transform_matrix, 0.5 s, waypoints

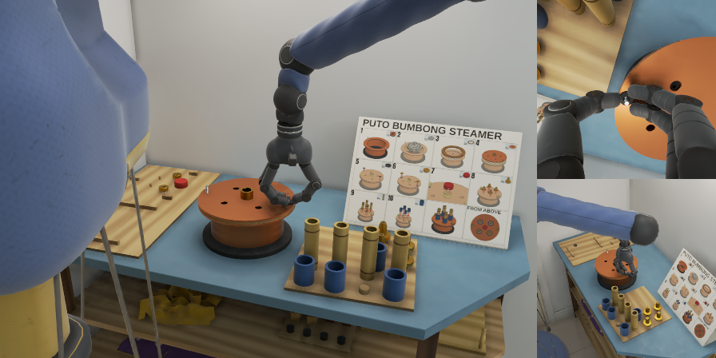R 563 -388 115, 0 -1 -100, -10 100 -1, 10, tips 0 -20 159, 15 11 160, -15 16 160. Base. Camera -616 -450 696, 91 9 -40, 10 -100 0
matrix: -0.995 -0.095 -0.004 0.563 -0.095 0.995 -0.007 -0.388 0.005 -0.006 -1.000 0.115; gripper: 0.010; thumb: 0.000 -0.020 0.159; index: 0.015 0.011 0.160; middle: -0.015 0.016 0.160
base: 0.000 0.000 0.000

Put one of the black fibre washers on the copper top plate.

gripper: 0.019; thumb: 0.000 -0.025 0.159; index: 0.015 0.016 0.161; middle: -0.015 0.020 0.161
